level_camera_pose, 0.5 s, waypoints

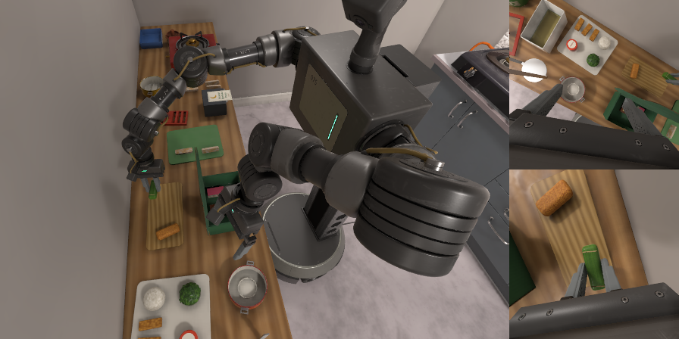R -345 855 511, 2 97 -24, -100 0 -9, 27. L -43 612 244, -33 93 -18, -48 0 88, 110. Base. Camera 931, 3 82 58, 100 -4 0
R414714378502597476400500491027 L489653311467593482452500588110 B500500500

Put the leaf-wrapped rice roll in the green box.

R439678400494598483413503549025
